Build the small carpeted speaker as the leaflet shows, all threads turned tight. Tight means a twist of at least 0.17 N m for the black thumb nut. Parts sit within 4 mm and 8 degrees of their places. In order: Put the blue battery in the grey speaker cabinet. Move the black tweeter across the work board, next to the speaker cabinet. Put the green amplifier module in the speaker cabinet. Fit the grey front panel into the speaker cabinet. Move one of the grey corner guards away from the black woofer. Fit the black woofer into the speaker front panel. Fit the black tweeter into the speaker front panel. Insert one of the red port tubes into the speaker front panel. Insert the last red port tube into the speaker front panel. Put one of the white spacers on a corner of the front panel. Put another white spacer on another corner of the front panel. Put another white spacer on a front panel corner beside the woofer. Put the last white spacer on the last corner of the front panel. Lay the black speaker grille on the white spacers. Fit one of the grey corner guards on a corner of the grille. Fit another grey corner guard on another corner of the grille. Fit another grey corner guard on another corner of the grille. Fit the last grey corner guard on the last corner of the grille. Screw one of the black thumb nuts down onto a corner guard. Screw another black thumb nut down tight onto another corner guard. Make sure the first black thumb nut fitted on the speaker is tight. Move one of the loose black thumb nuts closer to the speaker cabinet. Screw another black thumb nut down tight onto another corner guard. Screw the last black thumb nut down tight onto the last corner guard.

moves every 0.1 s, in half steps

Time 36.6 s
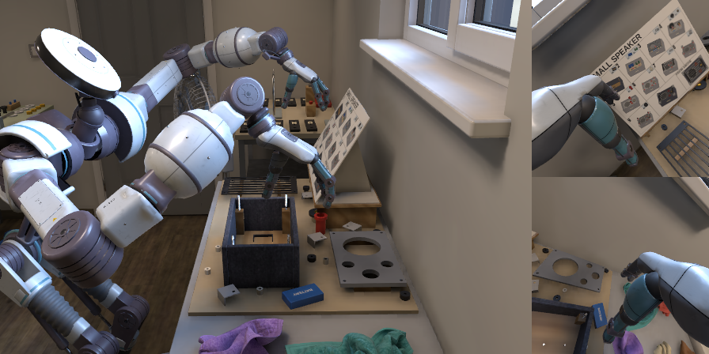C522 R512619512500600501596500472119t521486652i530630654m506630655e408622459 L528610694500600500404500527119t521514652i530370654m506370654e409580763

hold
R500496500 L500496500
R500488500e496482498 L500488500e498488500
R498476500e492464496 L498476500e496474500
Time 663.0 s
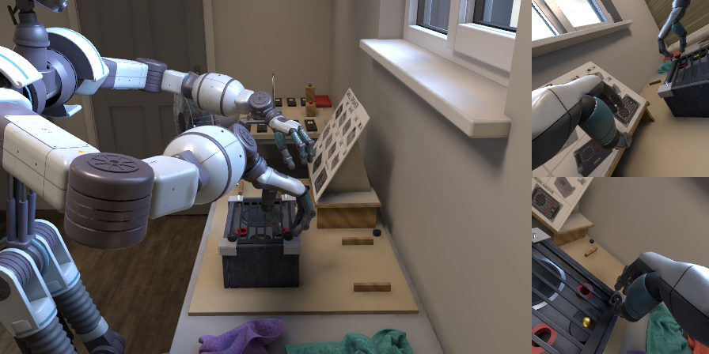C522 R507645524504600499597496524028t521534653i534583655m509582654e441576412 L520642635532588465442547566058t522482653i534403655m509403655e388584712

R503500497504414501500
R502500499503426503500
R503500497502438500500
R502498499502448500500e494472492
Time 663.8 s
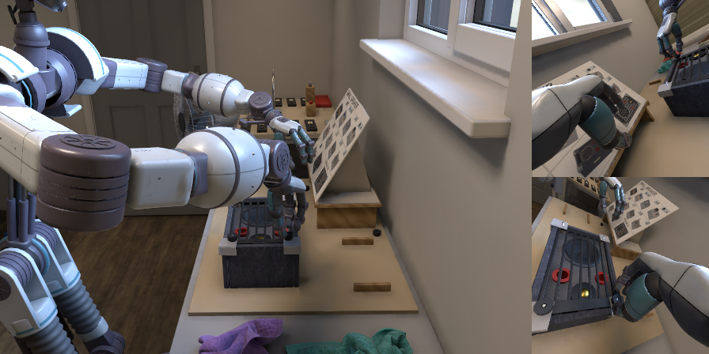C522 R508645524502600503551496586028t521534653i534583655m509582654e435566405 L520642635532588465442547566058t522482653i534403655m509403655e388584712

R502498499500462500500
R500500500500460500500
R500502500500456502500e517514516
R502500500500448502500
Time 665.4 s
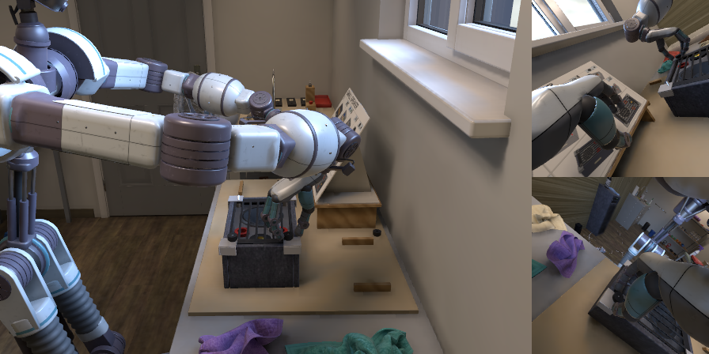C522 R508648525497600501402497483028t521534653i534583655m509582654e466571452 L521641636532588465442547566058t522482653i534403655m509403655e388584712

R501506496496488499500e507482514
hold
hold
R500500498
Ri500498499
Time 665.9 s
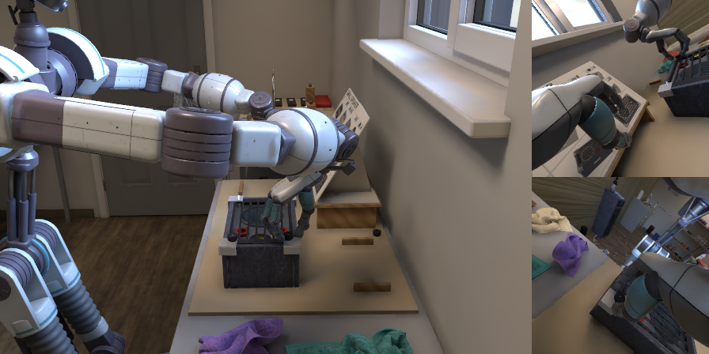C522 R508648524497600499402497480028t521534653i534583655m509582654e467569454 L521642635532588465442547566058t522482653i534403655m509403655e388584712

Rt500504500i500495499m500496500
R500498500i500495500
R500496500500502500500m500496500
R502498500500504500500t500503500i500496500m500496500
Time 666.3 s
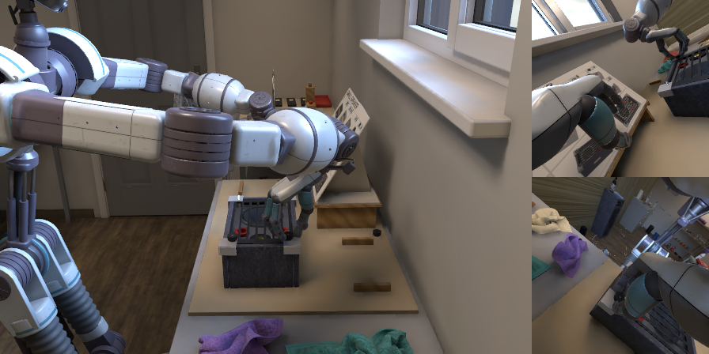C522 R508648524497600499402497481020t521538653i534578655m509578654e467569454 L521642635532588465442547566058t522482653i534403655m509403655e388584712

R502498500500504500500t500503500i500495500m500496500
R500500500500506500500t500503500i500499500m500501500
R500500500500526500500t500501500i499499500m500499500
R500500498500554500500t501507498i499496498m500496498e486506464
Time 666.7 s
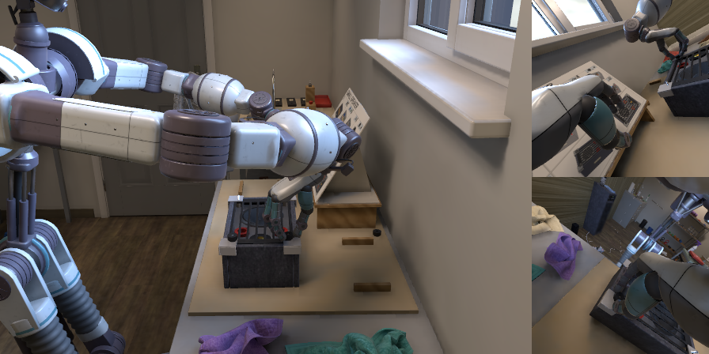C522 R508648524497600499400497495018t521539653i534577655m509578655e466569452 L521642636532588465442547566058t522482653i534403655m509403655e388584712

R500500498502582499500t501511497i499493498m500493498
R501498496502600499500t502512496i499492497m499494497e461510416
R499500496502608499500t502513496i498491497m499493497
R499500498502610499500t502515495i498491497m499493497e441502397
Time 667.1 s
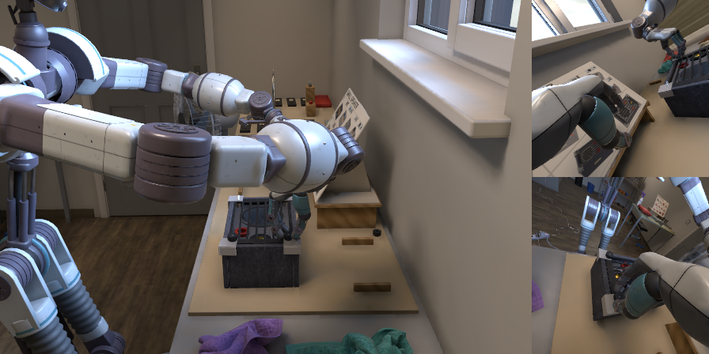C522 R508648524498600501421498562015t521541652i534576654m509576654e459571437 L521641635532588465442547566058t522482653i534403655m509403655e388584712

R498500500504610499500i498490497e436494393
R498500500504610499500
R498500500504604499500e434480409
R498498500505594497500
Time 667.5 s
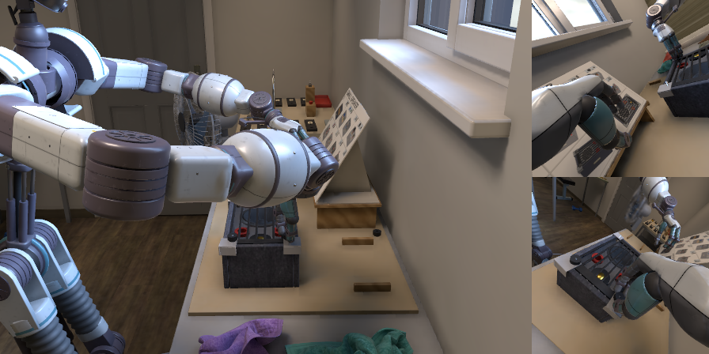C522 R508648523499600502487498599014t522541652i534576654m508575654e446568417 L520642635532588465442547566058t522482653i534403655m509403655e388584712

R498500501503580497500
R500500502503568497500e469454466
R500500502502558499500
R500500502502546499500
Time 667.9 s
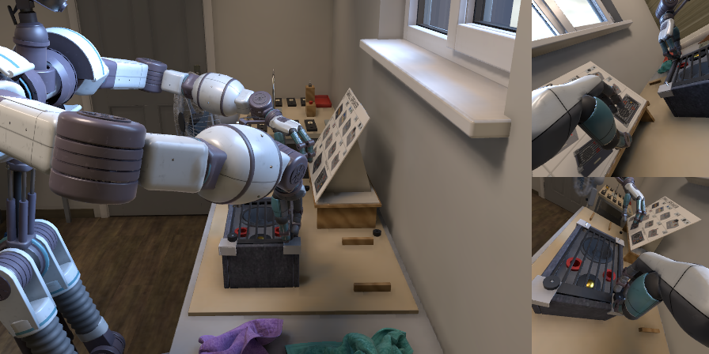C522 R508648523501600503534497594014t522540652i534576654m508575653e440559409 L520642635532588465442547566058t522482653i534403655m509403655e388584712

R500500502502538499500
R500500502500534498500e496470499
R500500502500532498500
R500500502500530500500
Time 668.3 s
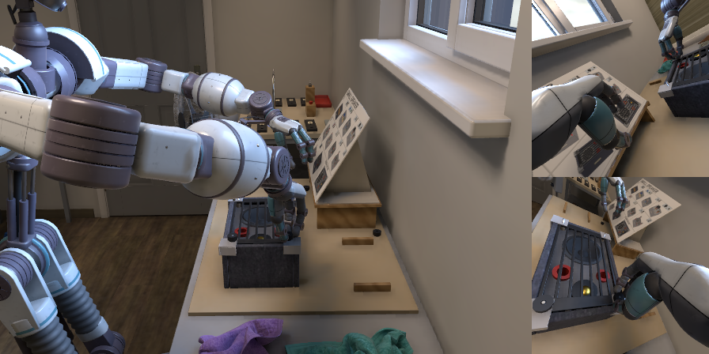C522 R508648524502600503556496583014t521540652i534575654m508575653e439553409 L521642635532588465442547566058t522482653i534403655m509403655e388584712

R500500502500530500500
R500500502500534500500e499512496
R500500502500538500500t501516495m500496498
R499500504498544500500
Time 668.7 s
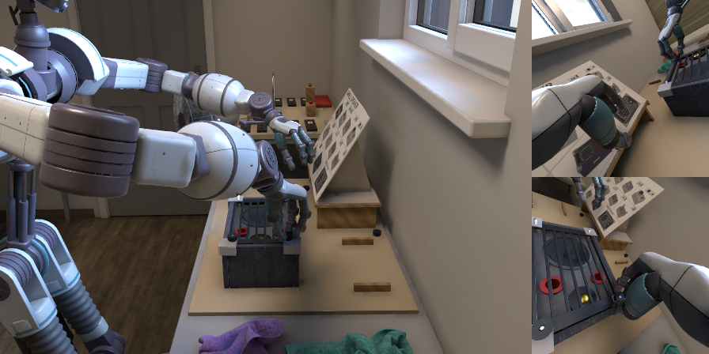C522 R507648524502600503575496566014t521540652i534575654m508575654e438556408 L520642635531588465442547566058t522482653i534403655m509403655e388584712

R499500504498556500500
R501500504499570498500e515540516
R501500504499584498500
R501500504499598498500e551536558
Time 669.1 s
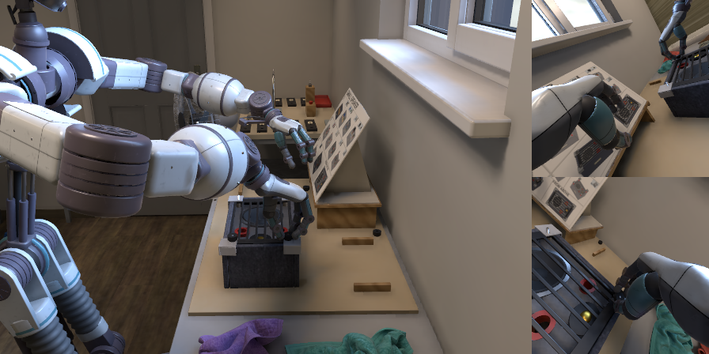C522 R507648524503600502598497518014t520541652i534575654m508576654e441564411 L520641635532588465442547566058t522482653i534403655m509403655e388584712

R501500504498608500500e567532580
R503500505498610500500
R503500505496604499500e568534601
R501502502496592499500
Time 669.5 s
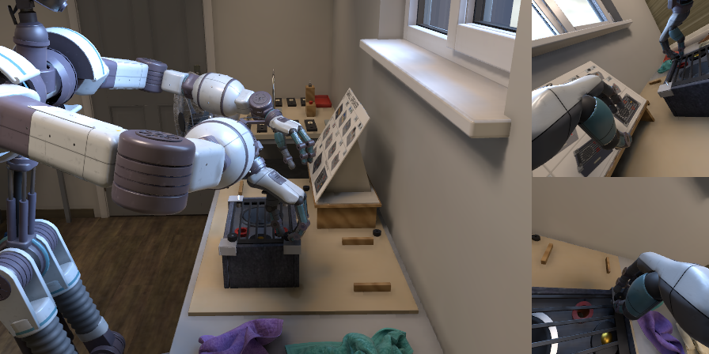C522 R507648524504600500583497445014t519541652i534575654m508576654e453571427 L520642635532588465442547566058t522482653i534403655m509403655e388584712

R501502502496570501500e541522574
R500502502496540501500e525502548
R500502500496518501500t504515496
hold
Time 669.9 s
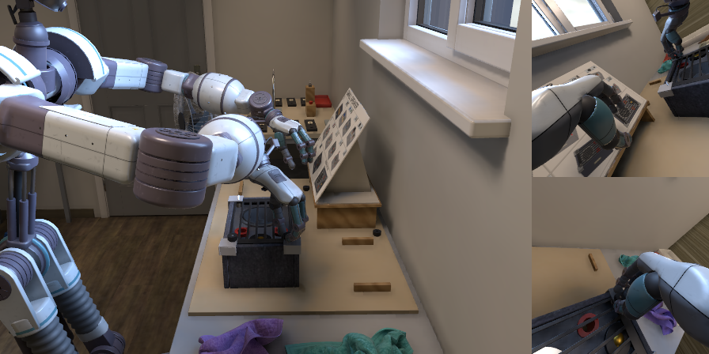C522 R507648525504600498566496425014t520541652i534575654m508576654e459574437 L521642635532588465442547566058t522482653i534403655m509403655e388584712

R500502500
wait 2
Rt502508498i499495499m500497499
Rt500501500i500499500m500499500
R500500500500498500500t500499500i500501500m500501500
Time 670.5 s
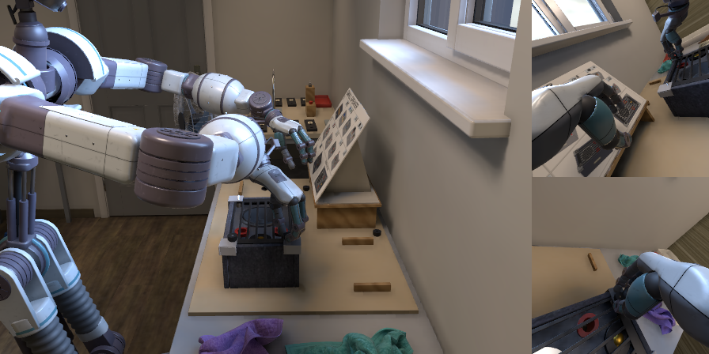C522 R507648525503600497566496425016t520540653i534576655m508576654e459574438 L520642635532588465442547566058t522482653i534403655m509403655e388584712

R500498502500496500500
R500494502500494502500t500499500i500501500m500501500e501488496
R500488500500490502500m500501500e498482491
R500482500500464500500t500497500i500503500m500504500e486472466
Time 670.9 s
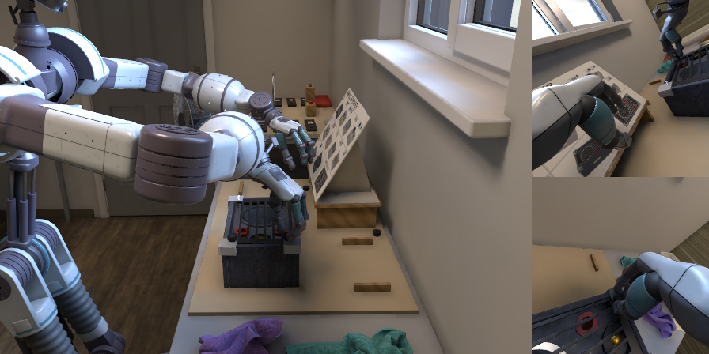C522 R508647525503600497572496430018t520539653i534577655m508578654e459572437 L521642636532588465442547566058t522482653i534403655m509403655e388584712

R499480498500434500500e466464436
R497488495500408500500t501496500i499504500e448462413
R499494496502394500500e431464398
R499500496502390500500
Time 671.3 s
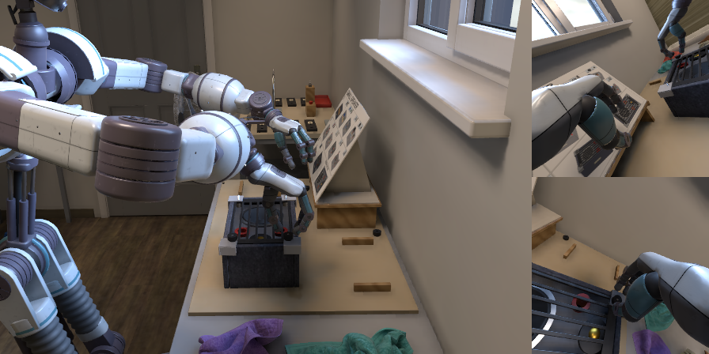C522 R507645524504600498599496491026t521535653i534582655m508582654e450564422 L520642635532588465442547566058t522482653i534403655m509403655e388584712

R499502496502394500500t501499501e429476414
R501500496502402500500
R500500498504412501500e459464457
R500500498504428501500m501500500
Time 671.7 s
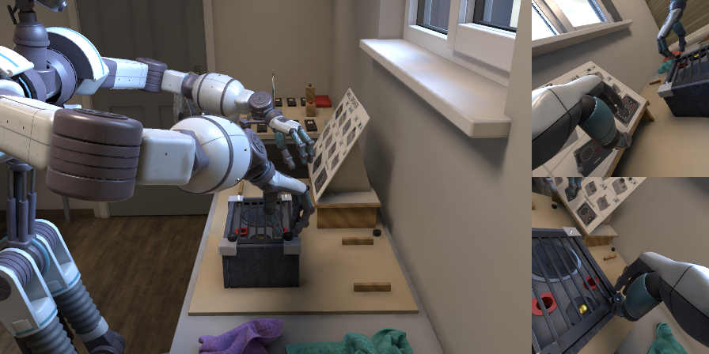C522 R507645524504600501583497555027t521534653i533582655m508582654e439558409 L520642635532588465442547566058t522482653i534403655m509403655e388584712

R503498497504442501500
R503498497501454502500
R502500499501462502500
R502500500502468500500
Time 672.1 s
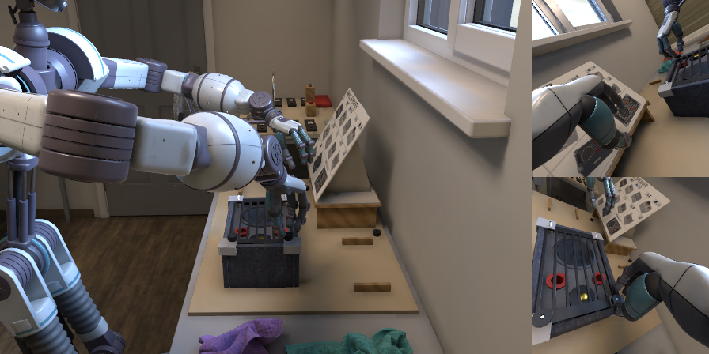C522 R508644524503600502561497579027t521534654i533582655m509582654e438551408 L521642635532588465442547566058t522482653i534403655m509403655e388584712

R502500500502470500500
R502500499500472502500
R500502498500470502500
R500500498500466500500
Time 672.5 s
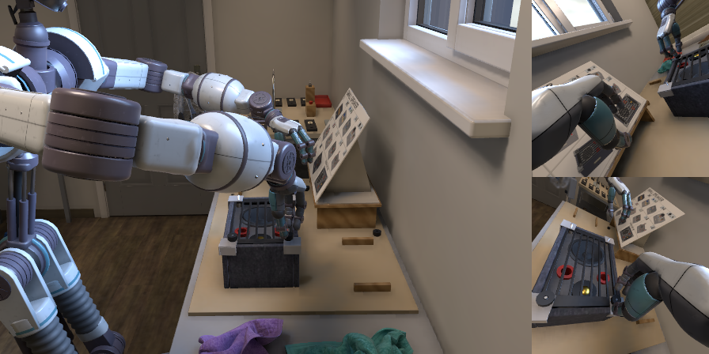C522 R508644524502600503542497590027t522534654i533582655m509582654e439551409 L521642636532588465442547566058t522482653i534403655m509403655e388584712

R500500500500462500500
R502500499500452500500e512538509
R502502499500440502500
R504500501500426502500
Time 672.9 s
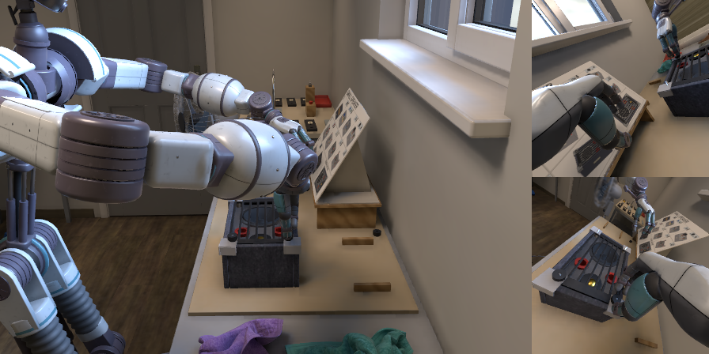C522 R508644523501600503505497600027t522534654i533582655m509582654e441559411 L520642635532588465442547566058t522482653i534403655m509403655e388584712

R504500501500416502500e543544550
R504500501500406502500
R503500503498394501500e566522591
R503500503498386501500e572510607
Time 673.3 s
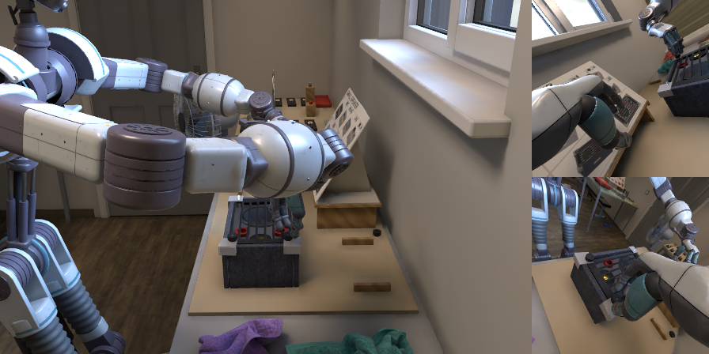C522 R508644524499600504438496579027t522534654i533582655m509582654e451568424 L521642635532588465442547566058t522482653i534403655m509403655e388584712

R503498505496384501500
R501504504496384501500e562496614
R501508502494384500500
R502510500494392499500e540484595
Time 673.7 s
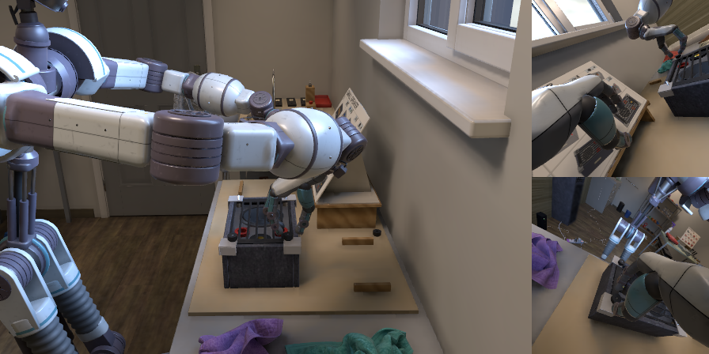C522 R509645524497600503400497507027t522534654i533582655m509582654e464568445 L521642636532588465442547566058t522482653i534403655m509403655e388584712

R500518502494404499500e531488576
R502516500494428499500e520490552
R500512498494460499500e511496530
R500506498496484499500e505496514
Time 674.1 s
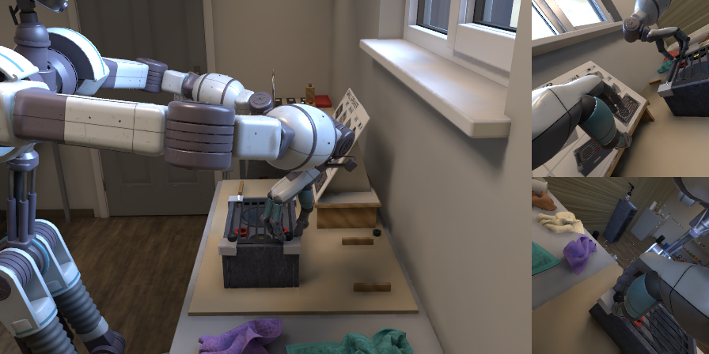C522 R508648524497600500407497465027t522534654i533582655m509582654e468566456 L521642636532588465442547566058t522482653i534403655m509403655e388584712

R500502498
R500502498498498500500
hold
hold
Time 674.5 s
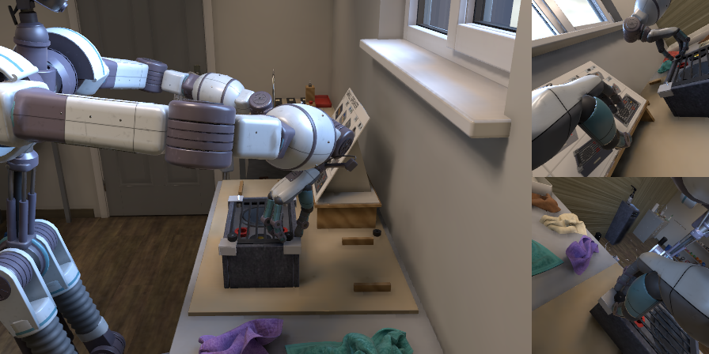C522 R509648524497600499407497463027t522534654i533582655m509582654e468566457 L521642635532588465442547566058t522482653i534403655m509403655e388584712

R500504502t500504500i500496500m500498501
R498506501500502500500t500506500i500494500m500496501
R498506501t500506500i500494500m500495500
R498508501500504500500t500506500i500494500m500494500
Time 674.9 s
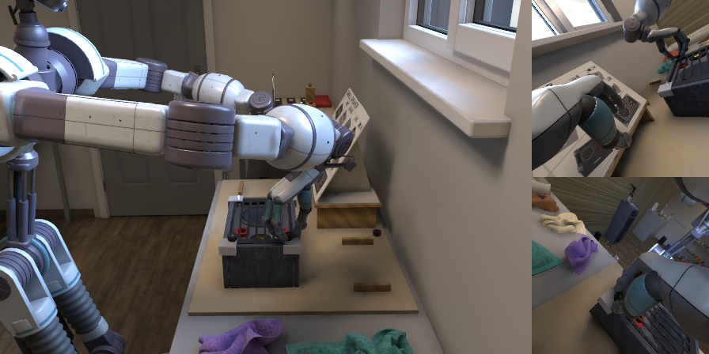C522 R508648524497600499407497464018t522539654i534577655m509578655e468566457 L520642635532588465442547566058t522482653i534403655m509403655e388584712

R498510501500504500500t500506500i500499500m500499500
R500508500500510500500t500504499i500497499m500498499
R500510500500530502500t500511496i499494497m499496497
R500510500500554502500t501516494i498490497m499492496e490516473
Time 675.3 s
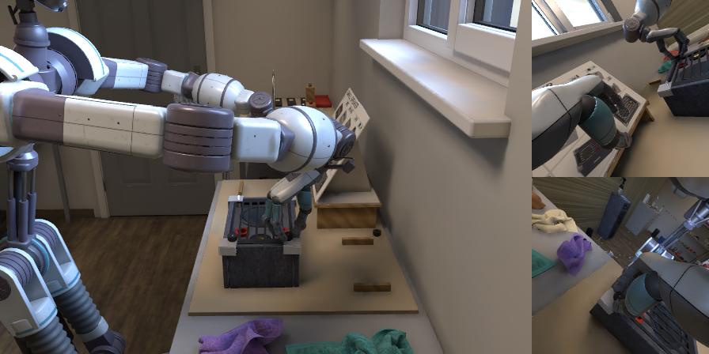C522 R508649525498600499402497479014t521541653i534576655m509575654e467567455 L520642636532588465442547566058t522482653i534403655m509403655e388584712

R500508498502574500500t502517494i498490497e481516452
R499506498502586500500m500495498e473516436
R499506498502584500500t505515496
R498506500501572502500t505516495e470512439
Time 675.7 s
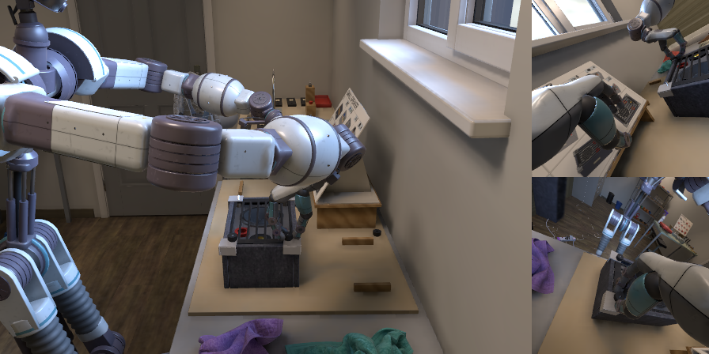C522 R508649524498600500406498535013t517542652i534575654m509575653e463570444 L520642635532588465442547566058t522482653i534403655m509403655e388584712

R498506500503546503500
R500506502504522501500t508516495
R500506502502508500500
hold
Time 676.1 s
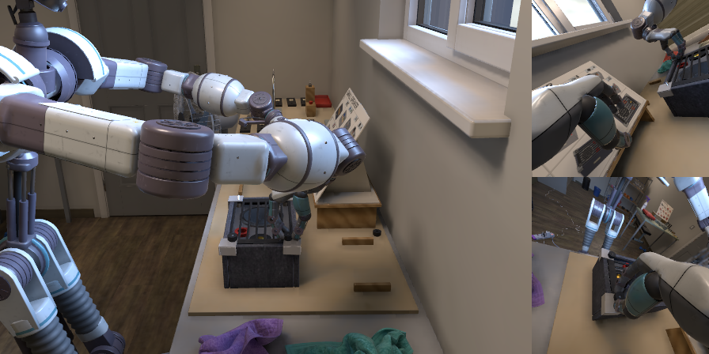C522 R508649524498600502413497549013t520541652i534575655m509574653e460570438 L520642635532588465442547566058t522482653i534403655m509403655e388584712

hold
Rt507527490i497486494m499490496
R498506501500502500500t509540482i496479491m499484493
R498506501500504500500t509541481i496478491
R500506502501508502500
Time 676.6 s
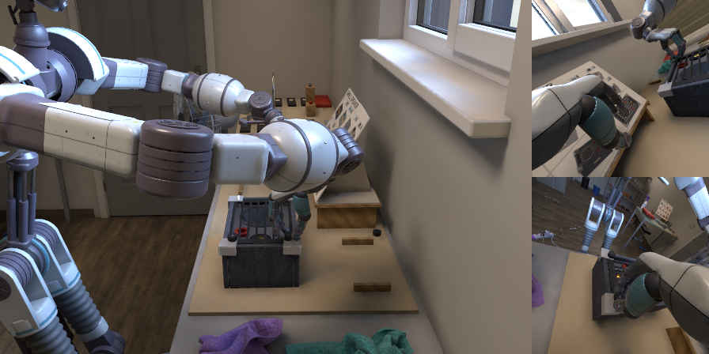C522 R508649524498600501413498550011t520542652i535574654m509573653e460570438 L521642635532588465442547566058t522482653i534403655m509403655e388584712

R498504501501528502500m499485493
R498504500502550500500e473502452
R496504499502568500500
R496504499502578500500e454496427
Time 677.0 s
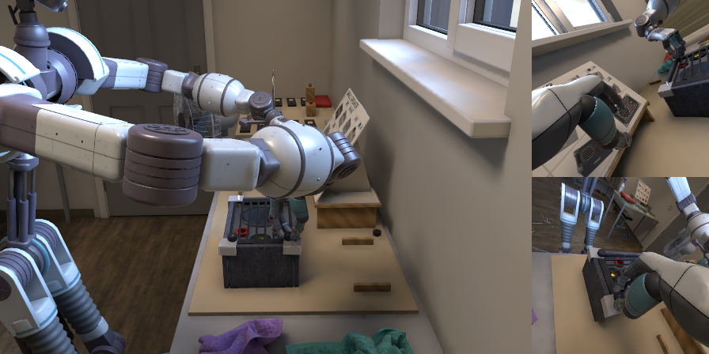C522 R509649524498600502433498574010t520543652i536574654m508573653e455570430 L521642635532588465442547566058t522482653i534403655m509403655e388584712

R496504501502574500500
R496504501502562499500
R497504503502540499500t511540481i494479491e472492464
R497504503502520500500
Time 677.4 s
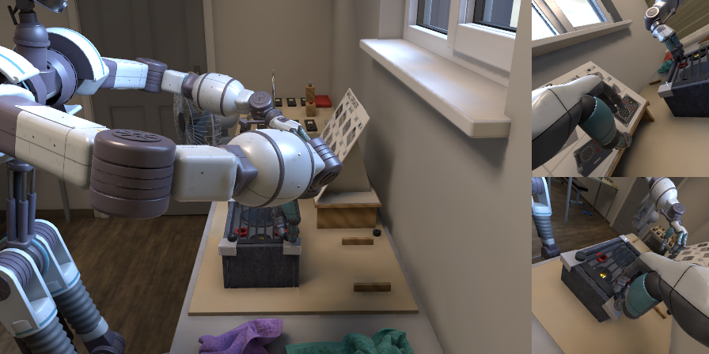C522 R508649524500600502470498595010t519542652i535573654m508573653e448568419 L520642635532588465442547566058t522482653i534403655m509403655e388584712

hold
R499504504502502500500
hold
hold
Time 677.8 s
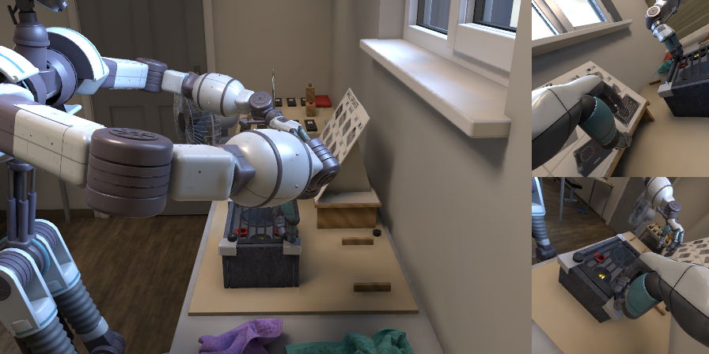C522 R508649524500600503473497596011t520542652i534574654m508573653e447568418 L521642635532588465442547566058t522482653i534403655m509403655e388584712

R499504504502534500500
R497504503502564500500e467472459
R497502503502572499500
R498502501502566499500
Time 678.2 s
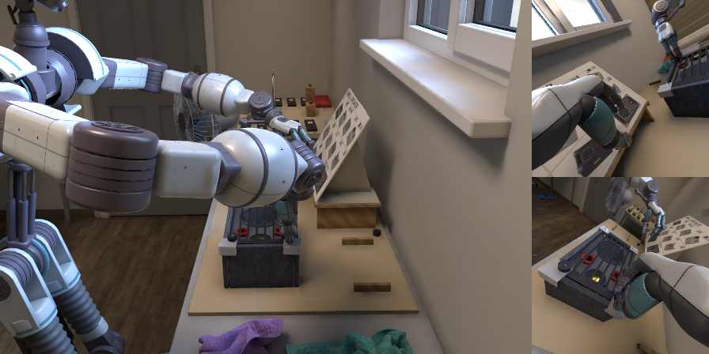C522 R508649523500600503507497600011t520542652i534574654m508572653e442562412 L520642635532588465442547566058t522482653i534403655m509403655e388584712

R499502504502558499500
R499502504502548499500e492450492
R499502504502538499500t511541480i496477490m500486493
R499502504502528499500
